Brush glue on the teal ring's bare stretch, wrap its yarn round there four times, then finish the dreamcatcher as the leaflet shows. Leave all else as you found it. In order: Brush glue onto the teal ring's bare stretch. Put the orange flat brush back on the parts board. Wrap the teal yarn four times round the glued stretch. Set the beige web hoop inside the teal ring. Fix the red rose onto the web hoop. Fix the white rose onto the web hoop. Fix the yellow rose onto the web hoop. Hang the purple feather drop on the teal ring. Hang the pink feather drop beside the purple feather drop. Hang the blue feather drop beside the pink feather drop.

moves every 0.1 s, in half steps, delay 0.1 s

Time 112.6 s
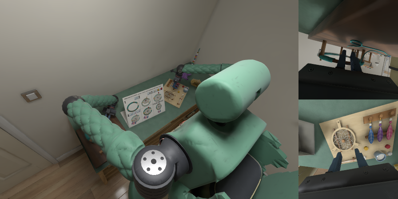C550 R608746511500600499548501588040e705633450 L448772398480545413597500477015e425662357

L502460517533500493500
L498464499536500492500
L499468494537500491500e458460460
L498474493537500491500
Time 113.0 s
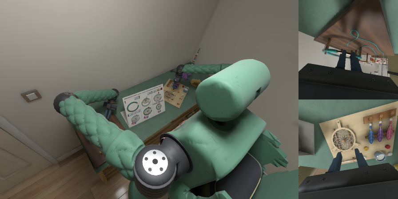C550 R608746511500600499548501588040e705633450 L449764404482565426597500477015e417652351

L499480489536500490500
L497490480535498491500
L494496475535498491500
L493500470536500490500
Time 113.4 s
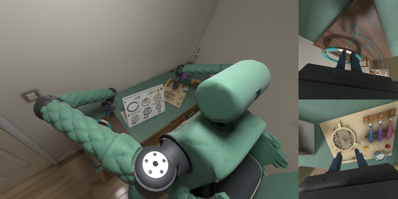C550 R608746511500600499548501588040e705633450 L449760402487583446597500477015e406644337

L491502465537500491500
L493500467536500492500e467496422
L493500470535500491500e471496422
L493500470536500490500
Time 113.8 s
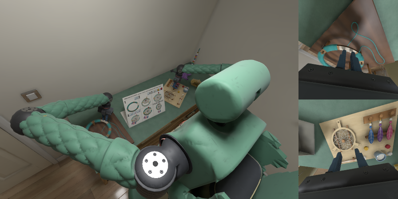C550 R608746511500600499548501588040e705633450 L447760396493595471597500477015e397642317

L493500470535500491500
L494500475528500494500
L497498480521500496500
L500498490512500497500
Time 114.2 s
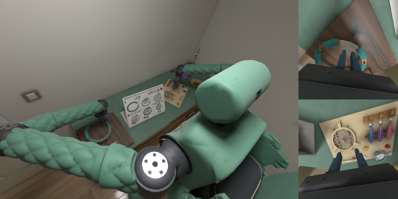C550 R608746511500600499548501588040e705633450 L446761390499600495597500477015e392643298

hold
L500498497
hold
hold
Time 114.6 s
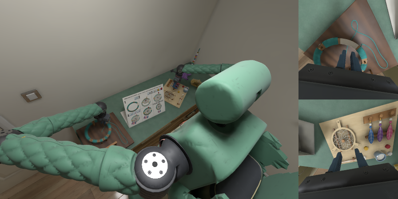C550 R608746511500600499548501588040e705633451 L446761389500600500597500477015e391643294

hold
L493518480
L488542466500498500500
L492560474e506532505
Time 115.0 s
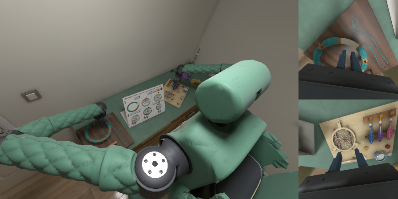C550 R608746511500600499548501588040e705633451 L445762388500600500597500477015e391644292

L497564490e510534523
L498556499e510532526
L500540500e509526522
L501526498e507518518
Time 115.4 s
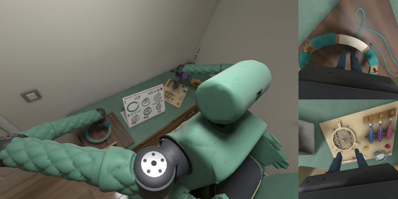C550 R608746511500600499548501588040e704633451 L444776385500600500598500478015e392650293

L501516496
hold
hold
L500500497500500500497
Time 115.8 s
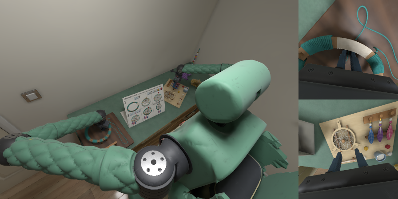C550 R608746511500600499548501588040e705633450 L444780385500600500598500478015e393652294

hold
hold
L500500497500500500497
hold
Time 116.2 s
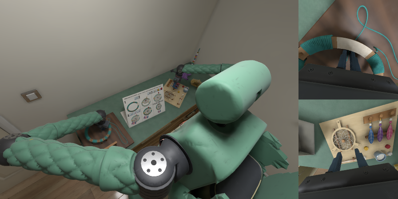C550 R608746511500600499548501588040e705633451 L444780385500600500598500478012e393652294

L500500497500500500497
hold
hold
hold
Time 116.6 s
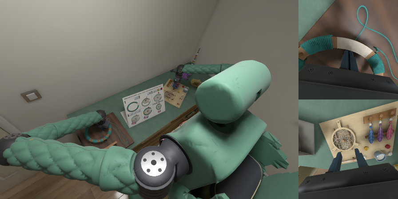C550 R608746511500600499548501588040e705633451 L444780385500600500598500478002e393652294

hold
L500466497500500500496
L500428497
L498400499e488450486
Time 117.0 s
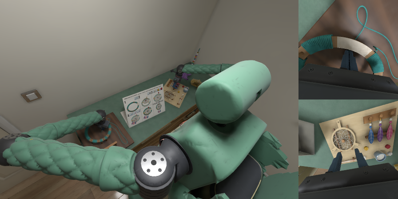C550 R608746511500600499548501588040e705633451 L444777385500600499598500478001e393651293

L502396501e491448495
L509396515495506506500e495444524
L515404529490514513500
L520412546487520517500
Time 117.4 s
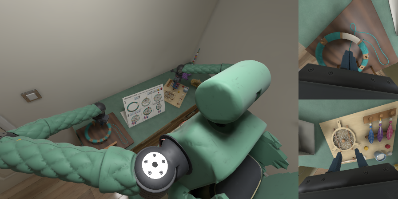C550 R608746511500600499548501588040e705633450 L445756386498600499597502476001e390639291

L523422555484524521500
L526422561485526523500e529446620
L525422560485526523500
L526420558483524525500
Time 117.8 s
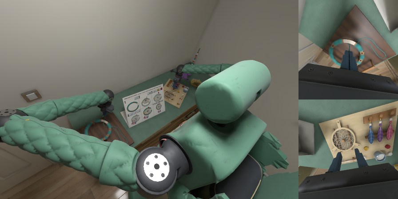C550 R608746511500600499548501588040e704633451 L450738398482598490590512459001e394628311

L526420558483524525500
L526420558483526522500
L525422560483526522500e559446606
L525422560484524523500e565444603
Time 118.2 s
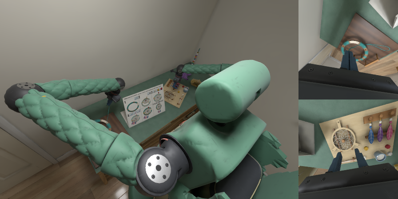C550 R608746511500600499548501588040e705633450 L455721412463591483578521441001e402616333

L524422561484524523500e566448594
L524422561484524523500e570450589
L524420561484524523500
L526420561484526523500
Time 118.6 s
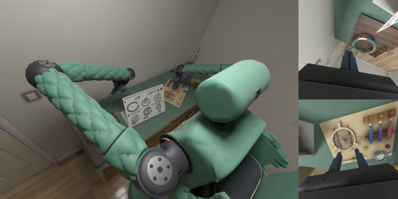C550 R608746511500600499548501588040e705633450 L461704426444581481561525425001e416603352

L526420561484526523500
L527418564484526523500
L528420562485526523500e599428568
L526420561484524523500e613414567
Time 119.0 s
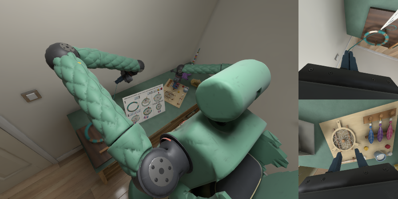C550 R608746511500600499548501588040e705633450 L467687441428568485541523412001e430591365

L527416564486524525500e603436556
L528418562484526523500e587462547
L527418564484526523500e585468543
L526418565484526523500e586466539
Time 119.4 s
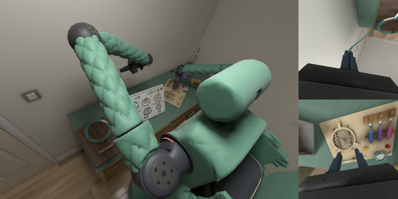C550 R608746511500600499548501588040e705633450 L473670456415552492519517403001e451574375

L527420564485526523500e586470536
L530420563486524522500e582474531
L531418564486526522500e582476528
L533416566484526523500e574482525
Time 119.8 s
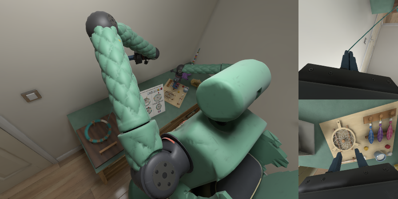C550 R608746511500600499548501588040e705633451 L479653471407536504499507400001e467564380

L529422560486524522500e557496524
L521438549489520517500e544504521
L512454534493512512500
L509464522498506506500
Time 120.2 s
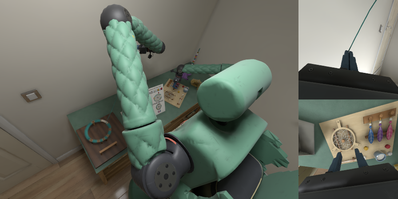C550 R608746511500600499548501588040e705633451 L485637485404523517481494402001e478558382

L508470516
L504482505500502500500
hold
hold
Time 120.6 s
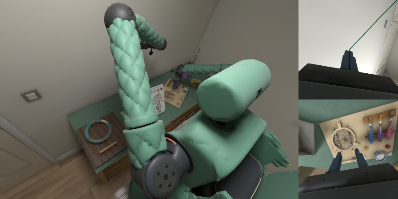C550 R608746511500600499548501588040e705633451 L487631489404520519479492403001e481556382

hold
hold
hold
hold
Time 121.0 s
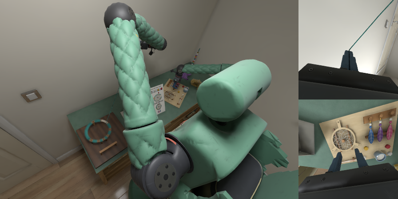C550 R608746511500600499548501588040e705633451 L487631489404520520479492403001e481556382

hold
hold
hold
hold
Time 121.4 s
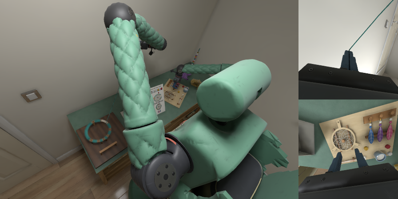C550 R608746511500600499548501588040e705633451 L487631489404520520479492403001e481556382

hold
hold
hold
hold
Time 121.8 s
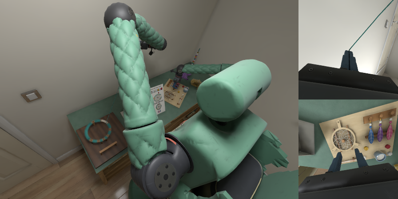C550 R608746511500600499548501588040e705633451 L487631489404520520479492403001e481556382

hold
hold
L500494497
L501490498
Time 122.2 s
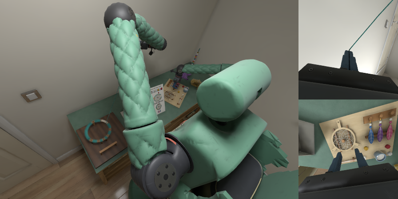C550 R608746511500600499548501588040e705633451 L487631489404520519479492403001e481556382

L502488501
L502490501
hold
hold
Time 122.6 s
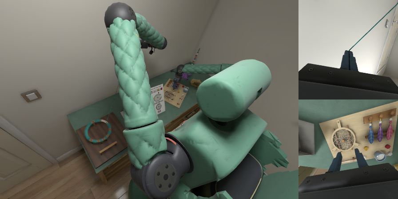C550 R608746511500600499548501588040e705633451 L487630490404520519479492403001e482556382

hold
L495530486502490494500
L491566478506480489500e499568537
L486592476507476485500e497584543
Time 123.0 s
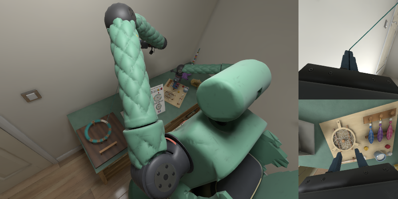C550 R608746511500600499548501588040e705633451 L487632489404522517482493402001e481558383

L485600473505472484500e491592541
L486606472506470482500e488600539
L488604470506470482500e489600534
L489606469506470482500e487602530
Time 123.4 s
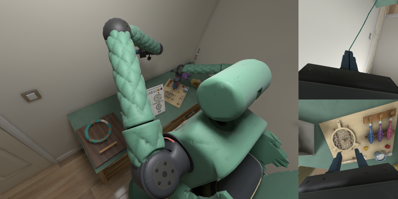C550 R608746511500600499548501588040e704633451 L484654485406533498501499400001e477574389

L489602469506472482500e486602527
L489602471506472482500e487602523
L489604471506470482500e488604519
L489604471506470482500e489606517
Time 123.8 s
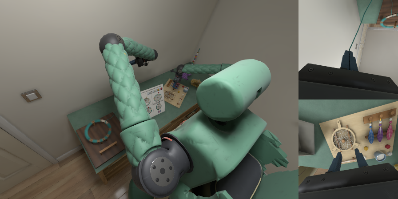C550 R608746511500600499548501588040e705633450 L482678479413546480523502403001e470592393

L488606470506472482500e487602510
L484600468507472485500e491594508
L482596461505472486500
L477592455503472490500
